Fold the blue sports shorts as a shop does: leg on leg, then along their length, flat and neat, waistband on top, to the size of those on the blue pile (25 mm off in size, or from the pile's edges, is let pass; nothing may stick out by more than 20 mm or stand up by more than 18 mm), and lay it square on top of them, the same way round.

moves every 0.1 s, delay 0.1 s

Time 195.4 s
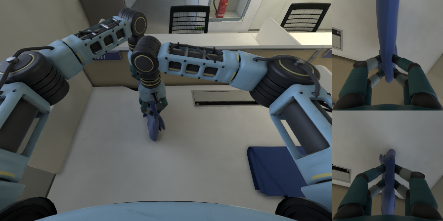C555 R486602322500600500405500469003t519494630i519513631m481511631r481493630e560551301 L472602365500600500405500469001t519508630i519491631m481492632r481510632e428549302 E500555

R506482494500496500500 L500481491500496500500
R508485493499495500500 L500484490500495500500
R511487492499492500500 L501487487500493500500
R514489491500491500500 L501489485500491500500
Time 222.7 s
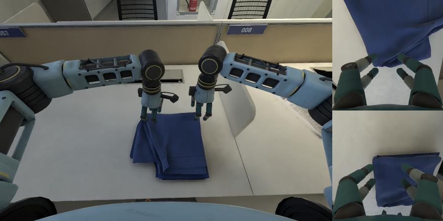C555 R531613326500600491501491400057t519464631i519537631m481537631r481464631e595558288 L485614322494600492471491405039t519527631i519472631m481472631r481529631e416554299 E500555

R515496480502501500500 L511499472503523501500t500495500i500505500m500505500r500495500
R515496480503501500500 L511500472503523502500t500495500i500505500m500505500r500495500e509496503
R516497480 L511499472503523502500t500495500i500505500m500505500r500495500e509496503
R516497480502501500500 L510500472503523502500t500495500i500505500m500505500r500495500e509495503
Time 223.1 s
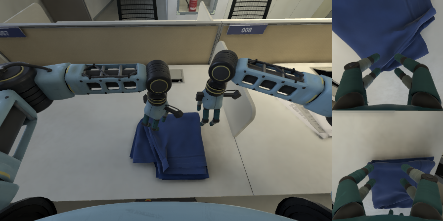C555 R536612319500600494500494400057t519464631i519537631m481537631r481464631e602557283 L488614313492600498447494416027t519521631i519477631m481477631r481523631e418553300 E500555

R516497480502500500500 L510500472503523501500t500495500i500505500m500505500r500495500
R515497480503500500500 L511500472503523501500t500495500i500505500m500505500r500495500
R515497480503501499500 L511500472503523501500t500495500i500505500m500505500r500496500
R515497480 L512501472503522501500t500495500i500505500m500505500r500496500
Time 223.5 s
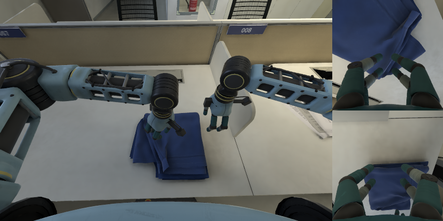C555 R542612313500600497499497400057t519464631i519537631m481537631r481464631e608556276 L492615304490599504426496433015t519515631i519483631m481483631r481517631e421552301 E500555

R514497482501501500500 L514503473503522501500i500505500m500505500r500496500
R513497483501500500500 L516506473503522501500i500505500m500505500r500496500
R512497484 L518509473503522502500i500501500m500501500r500499500
R512497484 L519511473503521502500t500495499i500506498m500506498r500494498
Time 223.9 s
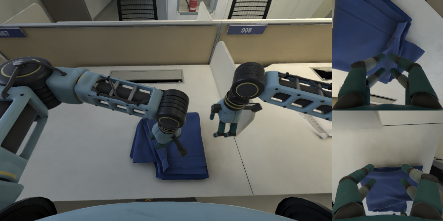C555 R547611307500600500498500400057t519464631i519537631m481537631r481464631e613555269 L496616295491599511412497453005t519510631i519489631m481489631r481513631e426552302 E500555

R511497485 L520512474503521501500t499500500i500501500m500501500r500498500
R511498485 L521513474503521501500t500501500
R509498486 L520514475503521501500r500500501
R509498488 L518516477503520501500
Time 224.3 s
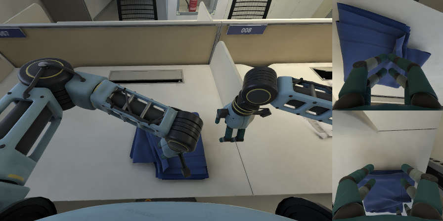C555 R551610302500600500499500400057t519464631i519537631m481537631r481464631e616554263 L503620287492598516403496476001t518509631i519491630m481491631r481510630e436554303 E500555

R507498490 L514520482502515500500
R505498493 L511525487501510500500e518507498
R502499495 L507529492e513509498
L504530495e508512498
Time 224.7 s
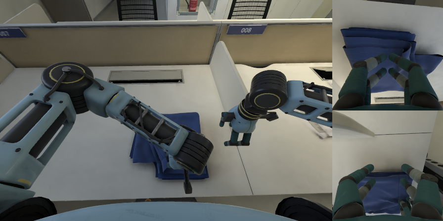C555 R553610299500600500499500400057t519464631i519537631m481537631r481464631e618554259 L508626281494598520400495495003t519510631i519491631m481491631r481510631e444556302 E500555

L501522497
hold
hold
hold
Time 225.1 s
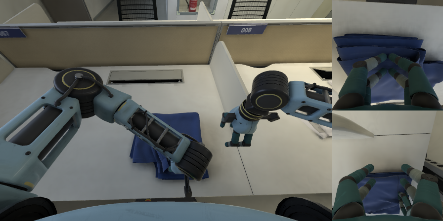C555 R554610299500600500499500400057t519464631i519537631m481537631r481464631e618553259 L509634280495598520400495496003t519510631i519491631m481491631r481510631e447559302 E500555

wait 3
R498499499
hold
Li500500501
hold
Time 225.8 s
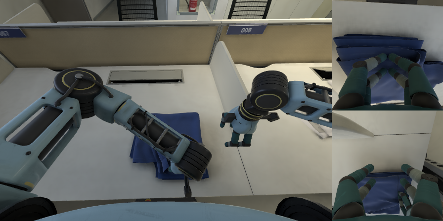C555 R553610299500600500499500400057t519464631i519537631m481537631r481464631e618553259 L510634280495598520400495496003t519510631i519491631m481491631r481510631e447559302 E500555

hold
L498504502
L497507504i500499500
L497507504
L497506503501500500500
hold
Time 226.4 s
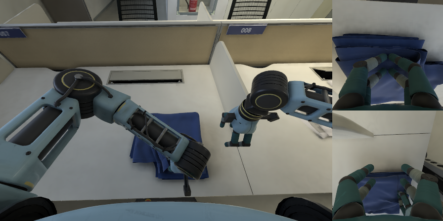C555 R553610299500600500499500400057t519464631i519537631m481537631r481464631e618554259 L509635281495598520400496497002t519509631i519491631m481491631r481510631e446560302 E500555

hold
hold
L498503503496500500500i500498502
L498502503492500499500t499501501
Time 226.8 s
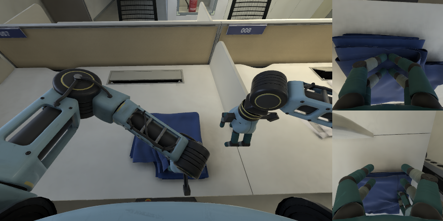C555 R553610299500600500499500400057t519464631i519537631m481537631r481464631e618554260 L509635281496598520400496497002t519509630i519491630m481491631r481510631e446560302 E500555

L498502503492500498500
Li500497502
Lt500501501
hold
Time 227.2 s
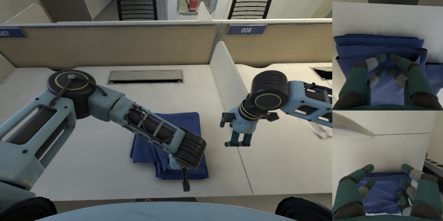C555 R553610299500600500499500400057t519464631i519537631m481537631r481464631e618554259 L509635281497599512400498497002t518509631i519491631m481491631r481509631e442561302 E500555

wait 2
Lt500515500r500509500
Lt500517500r500510500
Lt500518500r500510500
Lt500518500r500512501
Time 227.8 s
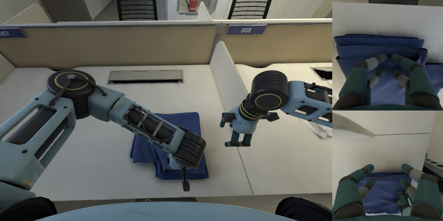C555 R553610299500600500499500400057t519464631i519537631m481537631r481464631e618554259 L509635281497599512400498497011t518519631i519492631m481491631r481514631e442561302 E500555

Lr500513501
Lr500513501
Lr500513500
Lr500511500
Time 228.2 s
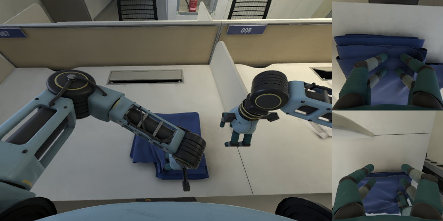C555 R553610299500600500499500400057t519464631i519537631m481537631r481464631e618554259 L509635281497599512400498497027t518535631i519492631m481491631r481526631e442561302 E500555

hold
hold
hold
Lt500518500r500515499
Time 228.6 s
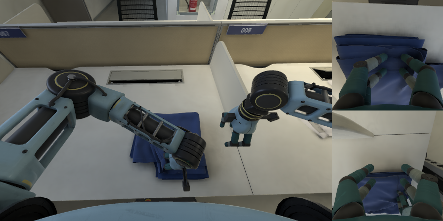C555 R553610299500600500499500400057t519464631i519537631m481537631r481464631e618554259 L509635281497599512400498497028t518536631i519492631m481491631r481535631e442561302 E500555

Lt500516502r500511501
Lt500514501
Lt500512500r500505501
Lt500513499r500506501
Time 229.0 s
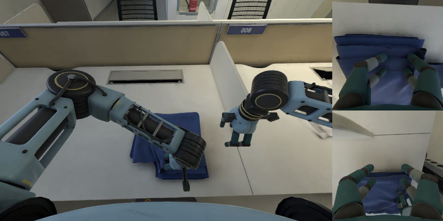C555 R553610299500600500499500400057t519464631i519537631m481537631r481464631e618554259 L509635281497599512400498497043t518551633i519492631m481491631r481544632e442561302 E500555

Lt500513498r500507500
Lr500507500
Lr500507500
Lr500507500
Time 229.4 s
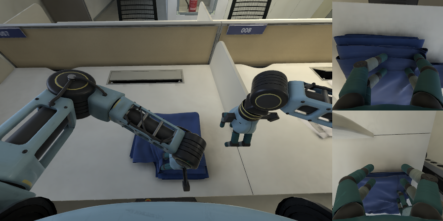C555 R553610299500600500499500400057t519464631i519537631m481537631r481464631e618554259 L509635281497599512400498497056t518564631i519492631m481491631r481550633e442561302 E500555

Lr500507500
Lr500507500
Lr500507500
Lr500508499
Lr500509498
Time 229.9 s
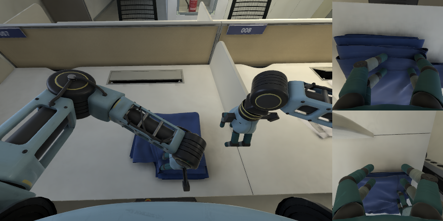C555 R553610299500600500499500400057t519464631i519537631m481537631r481464631e618554259 L509635281497599512400498497057t518565631i519492631m481491631r481557633e442561302 E500555

hold
hold
L499499499
L499496499
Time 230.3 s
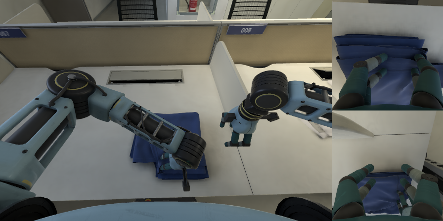C555 R553610299500600500499500400057t519464631i519537631m481537631r481464631e618554259 L509635281497599512400498497057t518565631i519492631m481491631r481564632e442561302 E500555

L500491498
L500486497
L499479497
R499499499 L497474497
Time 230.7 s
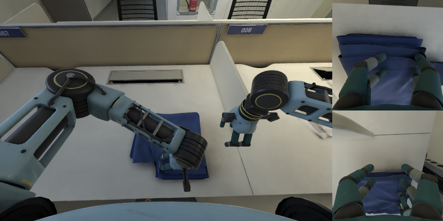C555 R553610299500600500499500400057t519464631i519537631m481537631r481464631e618553259 L509633280497599512400498497060t518565631i519490632m481491631r481565632e442560302 E500555

L494469498i500499500
L491468499
L492476499500500501500
hold
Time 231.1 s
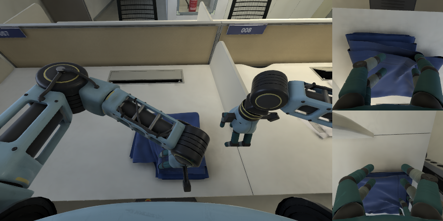C555 R553609299500600500499500400057t519464631i519537631m481537631r481464631e618553259 L508623280498599512400498497061t518565631i519488632m481491631r481565631e440555303 E500555

hold
hold
hold
hold
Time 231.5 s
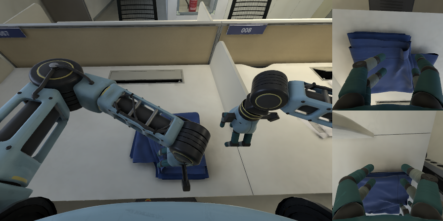C555 R553609299500600500499500400057t519464631i519537631m481537631r481464631e618553259 L507620280497599512400497497061t518566631i519488632m481491631r481565631e439554303 E500555

hold
hold
L499500499
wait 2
L496504501500500499500t500488500i500501499m500498500r500489500
L493508503500500498500
L490511505t500489500r500490499
L490512505500501497500t500489500r500491499
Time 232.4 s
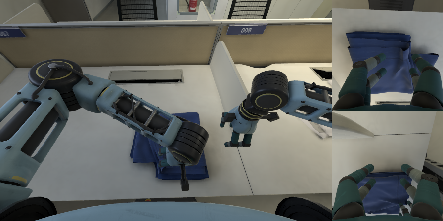C555 R553610299500600500499500400057t519464631i519537631m481537631r481464631e618553259 L506621281497599512400497497051t518556631i519489632m481489631r481558632e438554303 E500555

L491513504t500488500r500490500
L492513504t500489500r500489500
L493513503500500499500t500489500r500489500
L493514503t500488500r500489500
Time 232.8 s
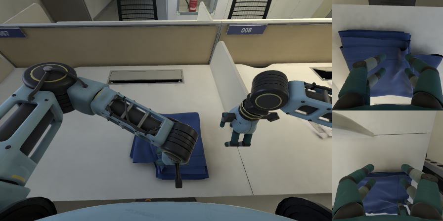C555 R553609299500600500499500400057t519464631i519537631m481537631r481464631e619553259 L504626282500599512400500498037t518543631i519489631m481489631r481547631e434556303 E500555

L493515502t500488500r500489500e495503499
L494514502t500488500r500488500
L495510501t500488500r500488500
Lt500487500r500488500
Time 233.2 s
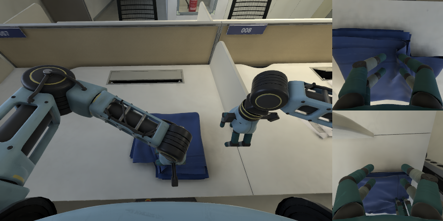C555 R553610299500600500499500400057t519464631i519537631m481537631r481464631e619553259 L502631284500599512400500498023t518529631i519489631m481489631r481534631e432558302 E500555

Lt500487500r500487500
Lt500494500r500487500
Lt500496500i500501500m500501500r500490500
Lt500489495i500518492m500518493r500484494
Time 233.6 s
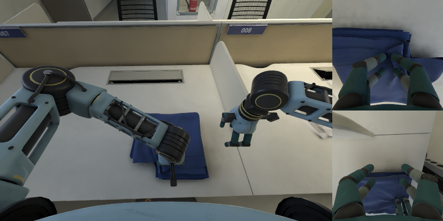C555 R553610299500600500499500400057t519464631i519537631m481537631r481464631e618554259 L501632284500599512400500498008t518514631i519489631m481489631r481520632e431558302 E500555

Lt500480490i500531482m500530483r500474485
Lt500482491i500529483m500528484r500476486
Lt500487494i500520489m500518490r500485492
Lt500491496i500514493m500512494r500490495
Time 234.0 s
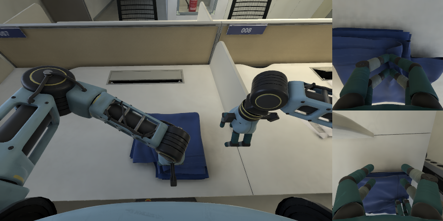C555 R553610299500600500499500400057t519464631i519537631m481537631r481464631e618554259 L501632284500599512400500498000t518508629i519498628m481499628r481509628e431558302 E500555

Lt500494498i500510495m500508496r500494497
Lt500496499i500507497m500504498r500497499
Lt500498500i500504499m500501500r500499500
L499502500t500498500i500503500m500499501r500501501
L498504500t500499500i500502500m500499501r500502501
L498506500m500499501
L497505499i500502500m500499501
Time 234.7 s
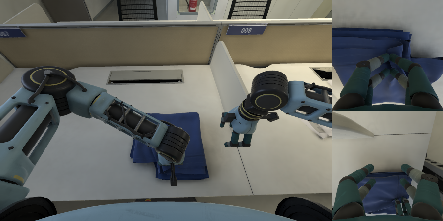C555 R553610299500600500499500400057t519464631i519537631m481537631r481464631e618554259 L501633284500599512400500498000t518510631i519497631m481498629r481513630e431558302 E500555

L495503499i500501500m500499501r500502501
L493502499t500499500
L492501499m500499500
L491501499m500499500
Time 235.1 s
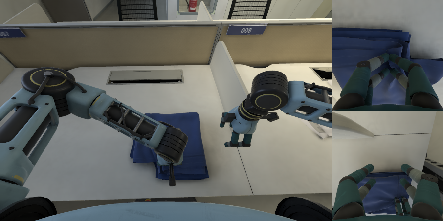C555 R553610299500600500499500400057t519464631i519537631m481537631r481464631e618554259 L500634284500599512400501498000t518510631i519496631m481497630r481514630e430559302 E500555

L492501499
L492501499
L492500500
L492500500
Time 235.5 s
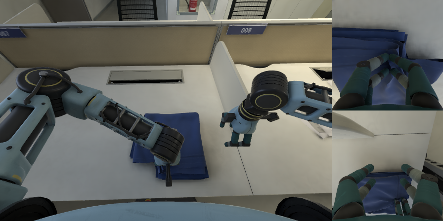C555 R553610299500600500499500400057t519464631i519537631m481537631r481464631e618554259 L498634284500599512400501498000t518510631i519496631m481496630r481514631e428559302 E500555

Li500501499
hold
hold
L499500499
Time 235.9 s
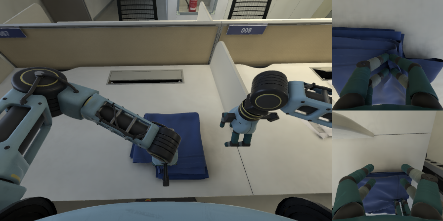C555 R553610299500600500499500400057t519464631i519537631m481537631r481464631e619554259 L496634284500599512400501498000t518510631i519496631m481496630r481515631e426558302 E500555

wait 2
L498500499
L497498498
L496498498
L495498498
L495499499
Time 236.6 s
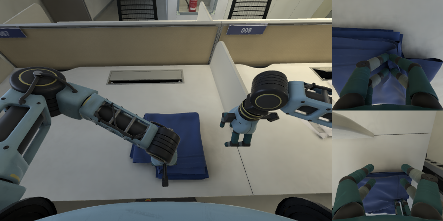C555 R553610299500600500499500400057t519464631i519537631m481537631r481464631e618554259 L495634284500599512400501498000t518510631i519496631m481496630r481515631e426558302 E500555

L494499499
L494499499
L494500499
L494500499
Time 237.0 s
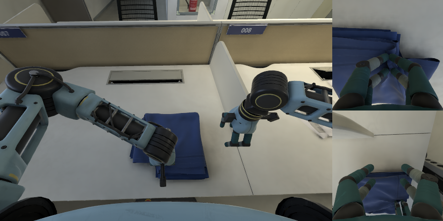C555 R553610299500600500499500400057t519464631i519537631m481537631r481464631e618554259 L494633284500599512400501498000t518510631i519495631m481496630r481515631e424558301 E500555

L494500499
L494500498
L494500498
L495500499
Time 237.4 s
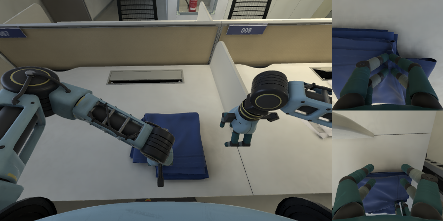C555 R553610299500600500499500400057t519464631i519537631m481537631r481464631e619554259 L492633284500599512400501498000t518510631i519495631m481496630r481515631e422557301 E500555

hold
hold
hold
L497501499
L495501499
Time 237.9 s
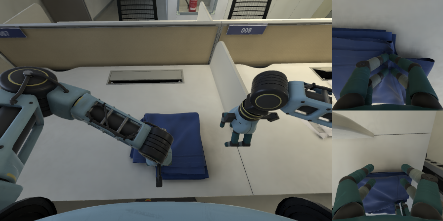C555 R554610299500600500499500400057t519464631i519537631m481537631r481464631e619554259 L491633284500599512400501498000t518510631i519495631m481495630r481515631e421557301 E500555

L494501498
L494501498
L494501498
L494501499
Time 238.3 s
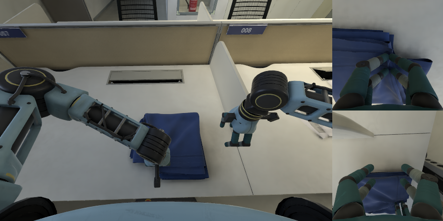C555 R554610299500600500499500400057t519464631i519537631m481537631r481464631e619554259 L490634283500599512400501498000t518510631i519495631m481495630r481515631e420557301 E500555

hold
hold
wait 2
L499501499
L499503499
